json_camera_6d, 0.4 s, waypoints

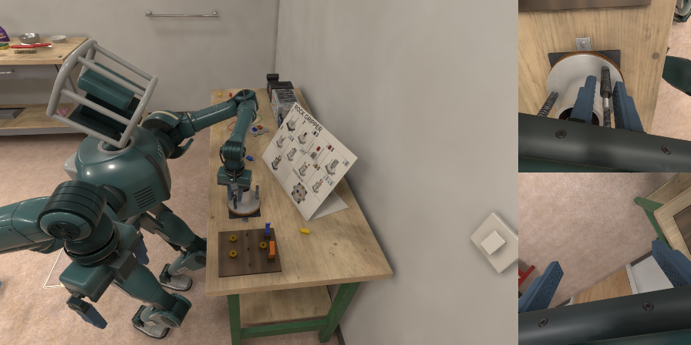R -244 205 495, -3 75 66, 29 -62 73, 110. L -85 88 997, -3 75 66, -99 -13 10, 22. Base. Camera 820, 3 -75 -66
{"right": {"position": [-0.244, 0.205, 0.495], "rotation": [-0.957, -0.210, 0.198, 0.288, -0.625, 0.726], "gripper": 0.110}, "left": {"position": [-0.085, 0.088, 0.997], "rotation": [-0.159, 0.652, -0.742, -0.987, -0.132, 0.096], "gripper": 0.022}, "base": [0.000, 0.000, 0.000]}

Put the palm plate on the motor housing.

{"right": {"position": [-0.244, 0.205, 0.495], "rotation": [-0.957, -0.210, 0.198, 0.287, -0.625, 0.726], "gripper": 0.110}, "left": {"position": [-0.081, 0.036, 0.988], "rotation": [-0.124, 0.655, -0.745, -0.992, -0.107, 0.071], "gripper": 0.062}, "base": [0.000, 0.000, 0.000]}
